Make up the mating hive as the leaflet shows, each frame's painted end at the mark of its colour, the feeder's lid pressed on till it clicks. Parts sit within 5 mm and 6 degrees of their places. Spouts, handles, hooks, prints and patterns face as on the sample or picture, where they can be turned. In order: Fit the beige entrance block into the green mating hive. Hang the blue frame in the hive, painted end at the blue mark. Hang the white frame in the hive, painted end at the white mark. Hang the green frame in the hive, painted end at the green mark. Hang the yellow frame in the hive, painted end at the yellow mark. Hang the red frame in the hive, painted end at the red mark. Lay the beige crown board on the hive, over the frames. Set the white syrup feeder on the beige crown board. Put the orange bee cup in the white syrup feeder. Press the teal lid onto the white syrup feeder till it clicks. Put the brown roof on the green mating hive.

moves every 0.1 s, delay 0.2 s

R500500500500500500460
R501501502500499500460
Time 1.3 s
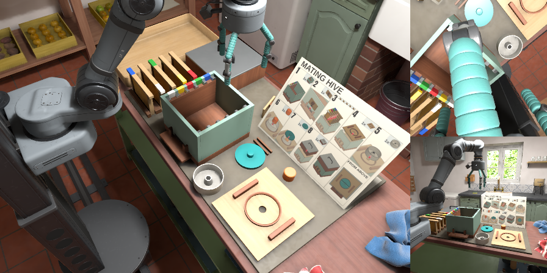C551 R521641421500600500555500416128e465584413

R502503505499497499460
R505506512498493497460
R507510519497488496460
R509513524496485495460
R511515526495484495460
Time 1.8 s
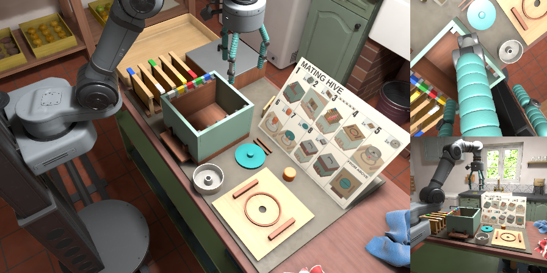C551 R523643425503600498561497421100e465584415

R512516526495483495460
R512516526494483495462
R512517525494483495500
R512517526494483495500
R513518524493483496500
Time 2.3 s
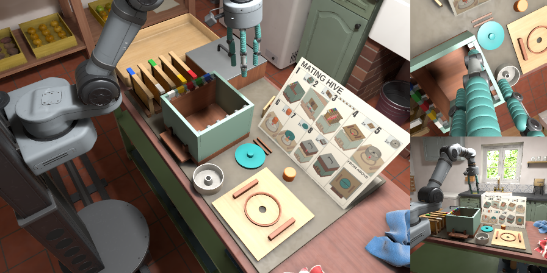C551 R529652438513599490581484444055e465585424

R513518524493483496500
R513519523493483496500
R513520523492483496500
R513520521492484497500
R514521521492484497500
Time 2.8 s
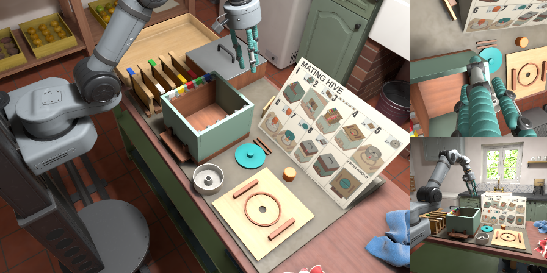C551 R536662451524596483593473475039e466589435

R514522520491484497500
R514523519491484497500
R514524518491484498500
R515525516490484498500
R516526513489484498500
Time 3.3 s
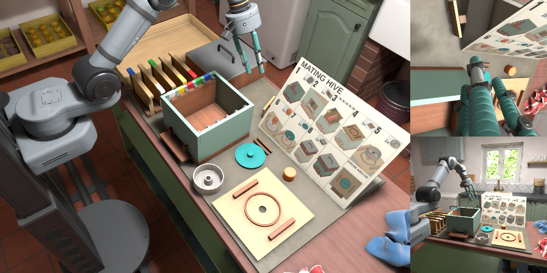C551 R543674462534591476594467508039e470597446

R515527512489485498500
R516530510490486498500
R519535509491487499500
R520539505494491500500
R519539501
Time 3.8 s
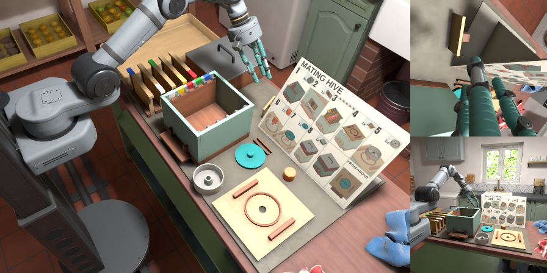C551 R552689468543585469587470540039e474610456

R515531498500499499500
R509519498
R504509498
R502503499
hold
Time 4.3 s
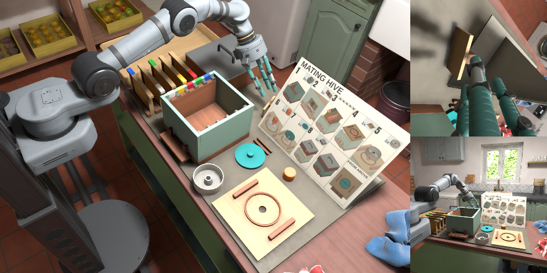C551 R559705469545583468584472546039e480626460

hold
R501501499
R504505497
R509510494
R513516492
R514520492
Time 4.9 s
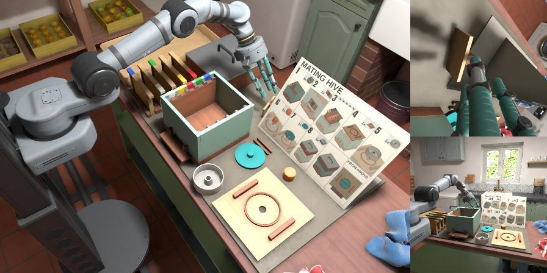C551 R560706468545583468584472546039e481627459

R512519493
R509516494
R507512495
R506510497
R504509499
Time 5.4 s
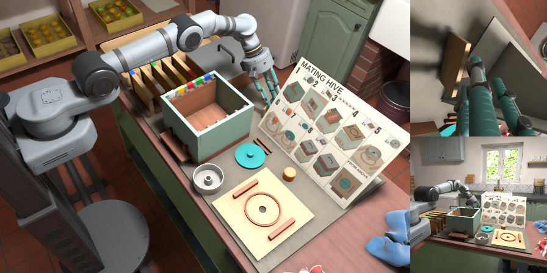C551 R566715464545583468584472546039e484639458

R501508500500500500461
R499505501
R499503502
hold
hold
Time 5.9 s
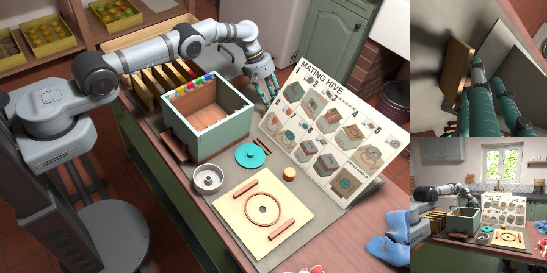C551 R568720463545583468584472546035e485645457

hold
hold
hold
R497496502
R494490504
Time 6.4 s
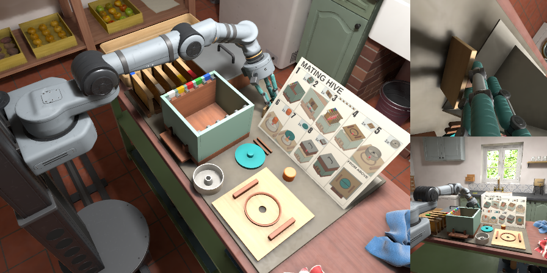C551 R568720463545583468584472546024e485645458

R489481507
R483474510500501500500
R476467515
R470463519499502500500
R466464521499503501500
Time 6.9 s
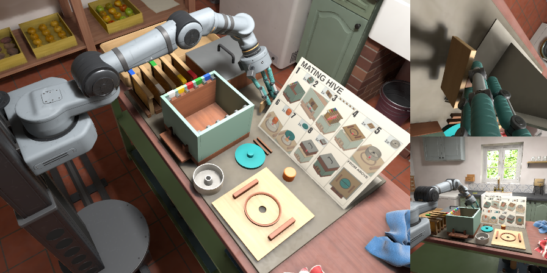C551 R563713466546583468584471546025e483634459

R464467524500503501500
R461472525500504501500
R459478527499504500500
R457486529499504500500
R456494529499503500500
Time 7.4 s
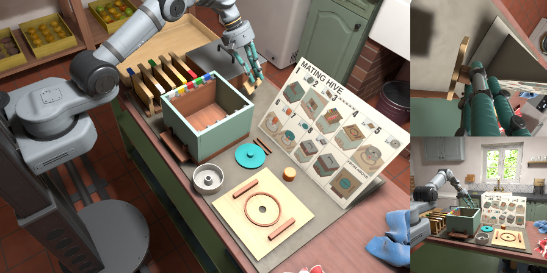C551 R546695478544583467586471542024e471616466

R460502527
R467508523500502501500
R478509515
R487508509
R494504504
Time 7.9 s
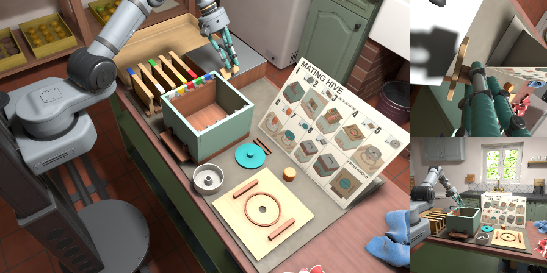C551 R525693493543583464588471538024e459612476

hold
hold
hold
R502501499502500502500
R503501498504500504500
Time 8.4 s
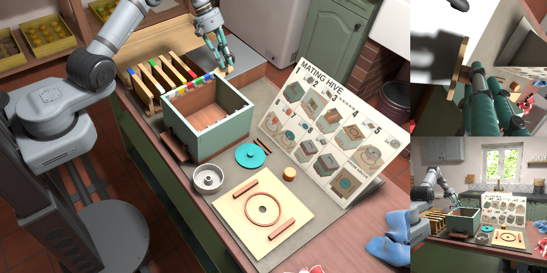C551 R521695495542583464588472538024e457613478

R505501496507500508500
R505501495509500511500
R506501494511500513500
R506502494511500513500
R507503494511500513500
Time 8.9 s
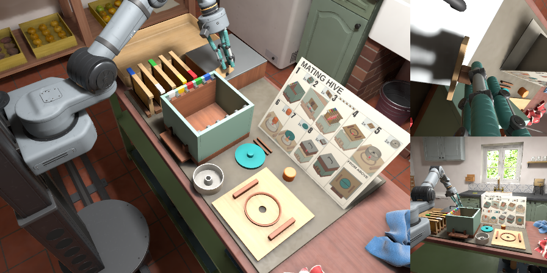C551 R523695494533590472591478535023e462611473

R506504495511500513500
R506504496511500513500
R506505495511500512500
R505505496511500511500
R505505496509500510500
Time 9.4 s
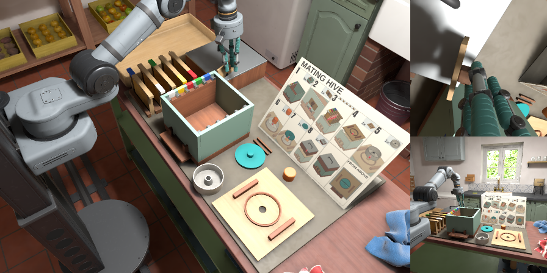C551 R526697491510599491594493532024e473614462

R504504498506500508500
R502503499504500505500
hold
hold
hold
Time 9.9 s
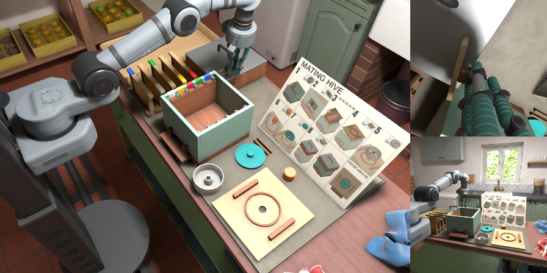C551 R528699490494600506594504533024e482623455

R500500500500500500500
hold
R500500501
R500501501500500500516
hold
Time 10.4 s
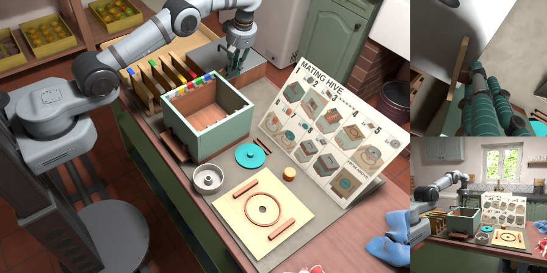C551 R528699489493600506594504532024e482623455

hold
R500500500
hold
hold
hold
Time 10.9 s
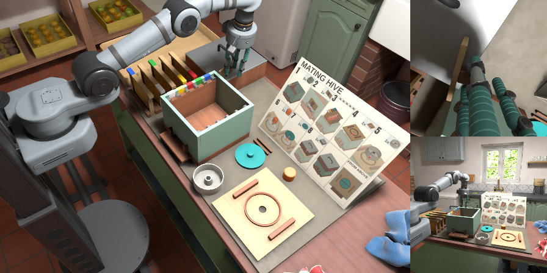C551 R528699490493600506594504533040e482623455

hold
R499500501499500499500
R498501501498500498500
R497502503497500496500
R497503503496501495500
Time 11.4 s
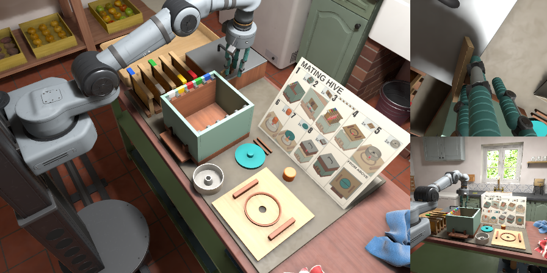C551 R528699490494600505595504532040e482623455

R497502503497501496500
R498501501498500498500
R499500500499500499500
hold
hold
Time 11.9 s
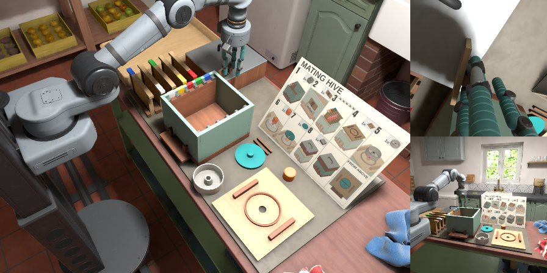C551 R526700491500600500595500532040e478618458

hold
hold
hold
hold
hold
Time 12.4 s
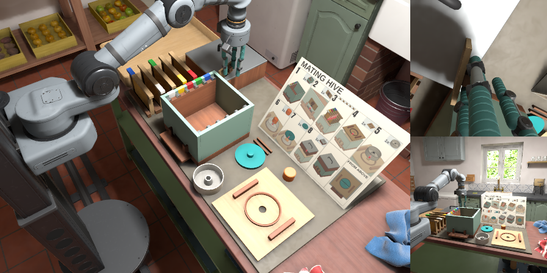C551 R526700491500600500595500531040e478617458

hold
R500501501500500500460
R499501501
hold
hold
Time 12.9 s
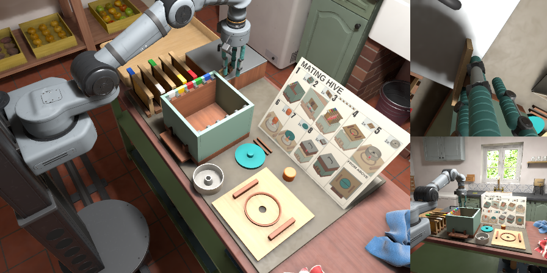C551 R526700491500600500595500531038e478618458

hold
R500500500
hold
hold
R500495500
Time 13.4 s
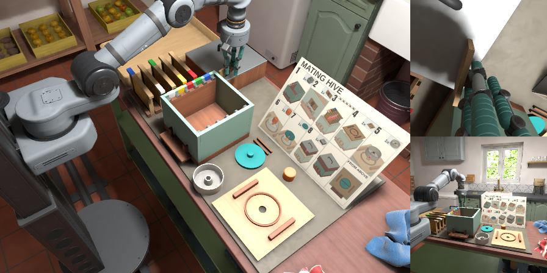C551 R526700491500600500595500531024e478617458

R500488500
R500477500
R498467498500502500500
R494457492500507500500
R489453485499513500500
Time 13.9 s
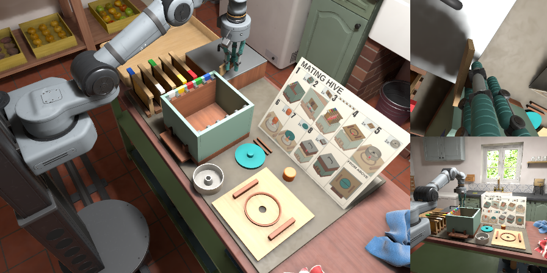C551 R526693491501600500595499531023e477616458

R481457475499520501500
R475466466500526501500
R470475460500530501500
R467482457499532501500e470460464
R467488456499532501500e469467465
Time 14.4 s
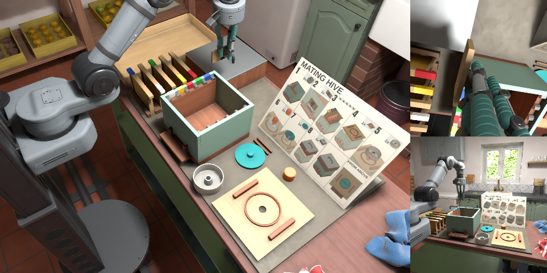C551 R517672480501600501600499498023e469597449

R467492455499532501500
R466494454500532502500
R465496455499532502500
R466499455499532501500
R466501454499532501500
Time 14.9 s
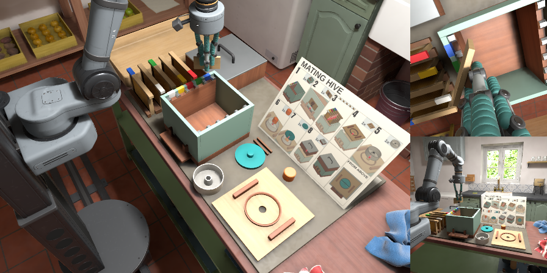C551 R499666456501600501582499443023e450579431

R466503455499532501500
R467505455499532502500
R467510455499531502500
R468515457499528501500
R471525461499521501500
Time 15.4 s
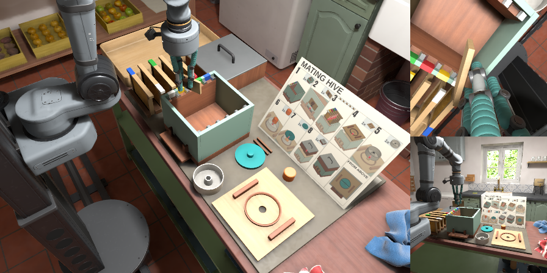C551 R481668433501600500537500407023e430573417

R476531468499514501500
R486527481499507501500
R496517494
R500513499
R500513500e508499508
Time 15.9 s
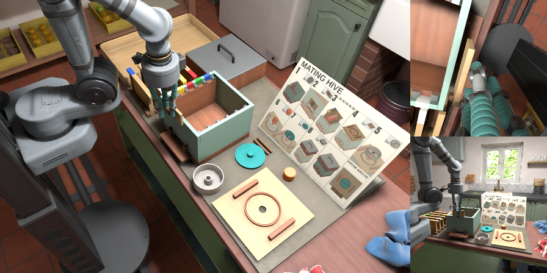C551 R469681417500600500510500400023e421573412

R501513500e508500518
R500512501500501499500e509500526
R499512500e509500522
R498513499e510501513
R499520499e518504510
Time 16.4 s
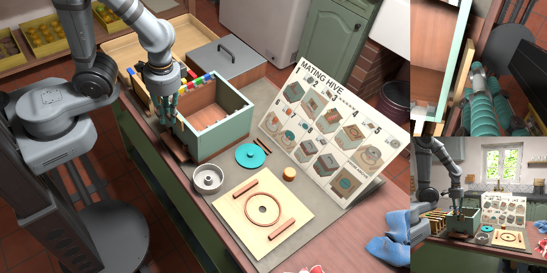C551 R470688417500600500509500400023e426573418

R500531499e529508509
R500532500e530510505
R500522501e520509502
R499511500e509505501
hold
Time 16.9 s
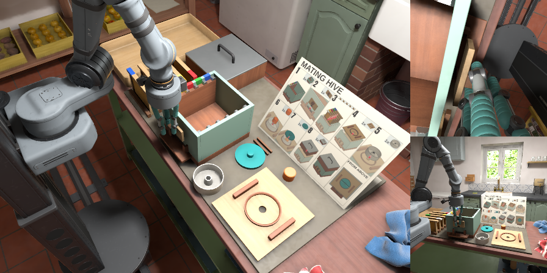C551 R469701417500600500509500400023e439576423

R500500500500500500500
hold
hold
hold
hold
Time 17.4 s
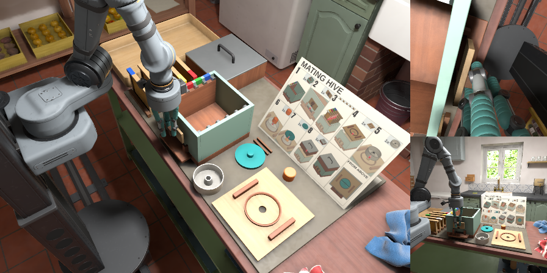C551 R469703417500600499509499400023e441577424

R501501501
R503502502
R503502503
R503503503e501504505
R502503503
R502504503
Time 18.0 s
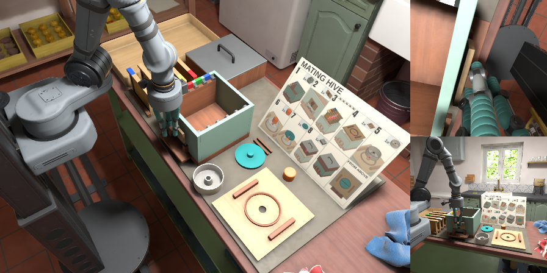C551 R470703418500600499509500400023e442578424

R503504502
R502505501
R500505500e501505502
R500505500500500500500
R500505501
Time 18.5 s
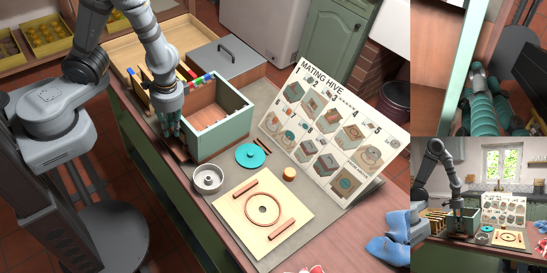C551 R471706419500600499509500400023e444580425

R501505500
R500505500
R500505500e500504501
R500505501e500506502
R500505500e501505501
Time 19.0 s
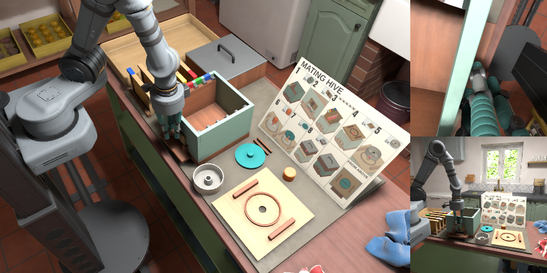C551 R471709419500600499509499400023e446582425

R500505500e500503501
R500505500e500504501
R500505500
R500505500
R500505500
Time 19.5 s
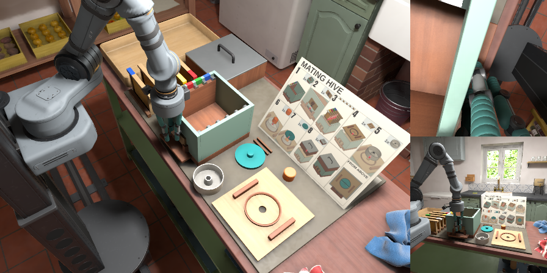C551 R471711419500600499509499400023e446584426

R500505500
R500505500
R500505500
R500505500
R500504500
